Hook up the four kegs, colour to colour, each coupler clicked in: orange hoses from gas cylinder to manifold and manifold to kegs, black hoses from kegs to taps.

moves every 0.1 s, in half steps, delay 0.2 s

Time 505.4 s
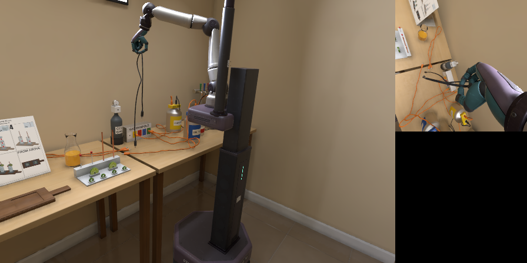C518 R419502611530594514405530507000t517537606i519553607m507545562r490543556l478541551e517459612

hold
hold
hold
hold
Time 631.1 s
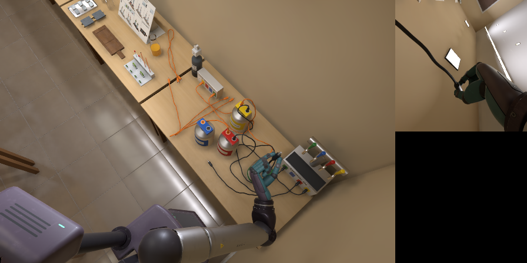C568 R558691304564471572425497566004t516533625i516559626m507545563r490543556l478542551e475652239

hold
hold
hold
Rt500515495
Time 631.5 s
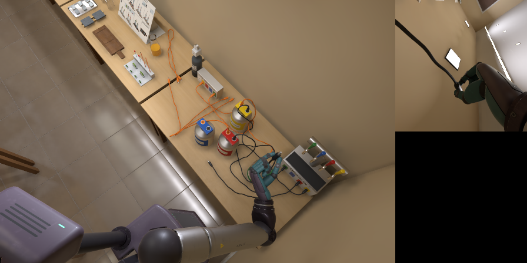C568 R558691304564471572425497566004t516533625i516559626m507545563r490543556l478542551e475652239

hold
hold
hold
hold
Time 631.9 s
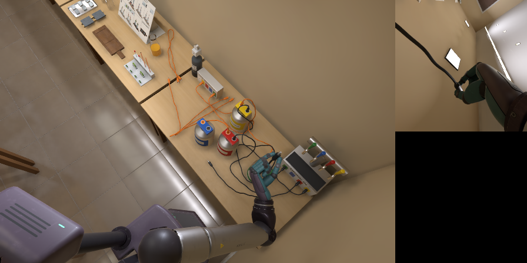C568 R558691304564471572425497566004t515533625i516559626m507545563r490543556l478542551e475652239

hold
hold
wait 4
R500500496
R506504489499506503500
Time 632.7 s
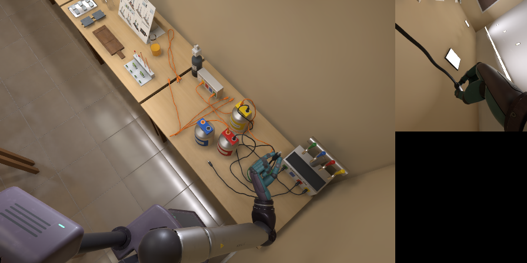C568 R558691304564471572425497566003t515533625i516559626m507545563r490543556l478542551e475652239

R515510479498512505500
R525518466495520509500
R533526454494526511500
R543536443491534515500
R553546434491540519500
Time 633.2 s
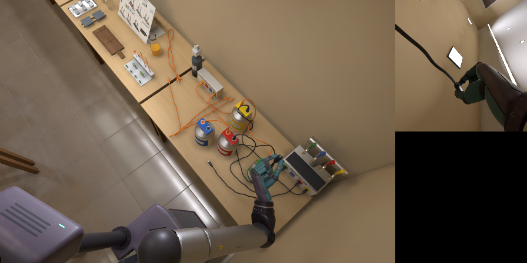C568 R561693302568473568428496569003t515533625i516559626m507545563r490543556l478542551e475652238

R558552432490544522500
R561558433492544523500t502517494i502485494
R560562436492542523500t502520493i502482493
R560568438493542525500t502523491i503479491
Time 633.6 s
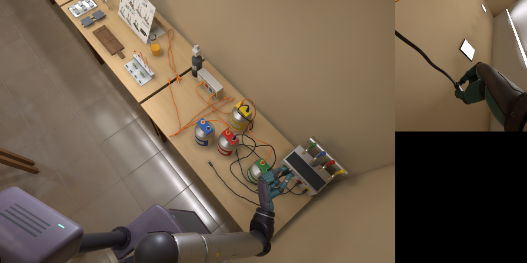C568 R569700292582484554444493583003t515533625i516559626m507545563r490543556l478542551e473652237

R560572442495538524500t503525490i505476489
R559576445495536524500t504528489i505474488
R559582449497530523500t504530487i506471486
R559586454497526523500t504528489i505474488
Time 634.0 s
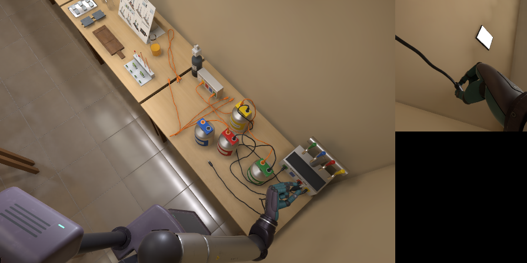C568 R580711281594497534466491594003t514534624i516559625m507545563r490543556l478542551e476652238

R556592459498518525500t504526490i505475489
R553596467497512523500t503517494i503483494m500500499
R556598478496508521500t502514495i502486495
R559598490493506520500
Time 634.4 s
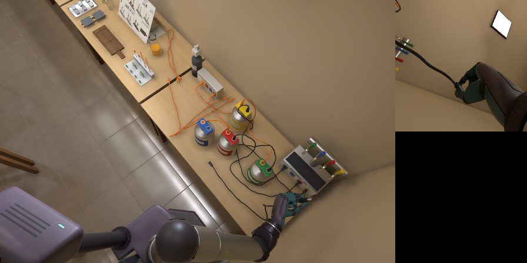C568 R590727272598512519483489598003t514534624i516559626m507545563r490543556l478542551e489657246

R564596501490506517500
R566594511487506516500
R567592520487508514500t502518494i503483493m500500501
R567590524486508513500t503521493i504480492
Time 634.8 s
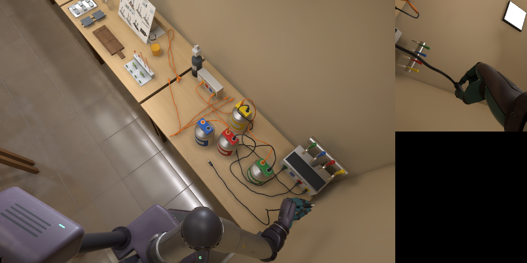C568 R599742270596522515487490599003t514534624i516559626m507545562r490543556l478542551e500662251

R559582527485506511500t503524491i504477490
R550572527486504508500t503526490i504475489
R537556521490504507500t504528488i503472486
R526540515492502506500t505529487i502471485
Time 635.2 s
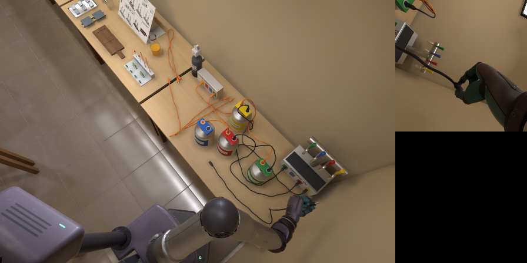C568 R610757274595530509491498600003t514534624i519559626m507545563r490543556l478542551e512671258

R513524510t507529487
Rt506523492i504478491
Rt505514496i502486495m500500499
hold
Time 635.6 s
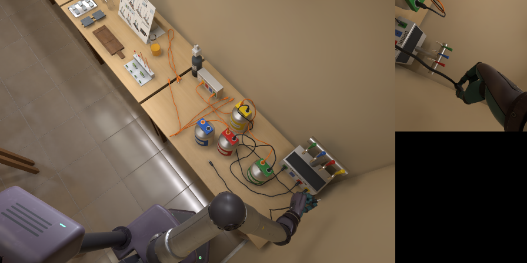C568 R616765277594534506492503600002t512535624i516559625m507545563r490543556l478542551e516676262

R499498498
hold
hold
hold
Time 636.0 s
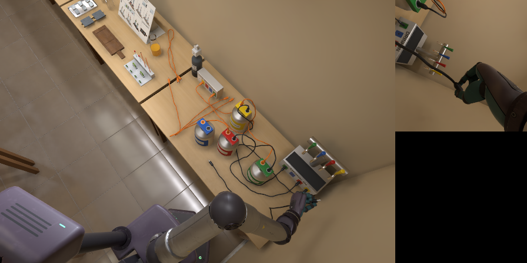C568 R616766277594534506492503600003t515533625i516559626m507545562r490543556l478542551e517677262

hold
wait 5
B507501500
B520501501
B534501501
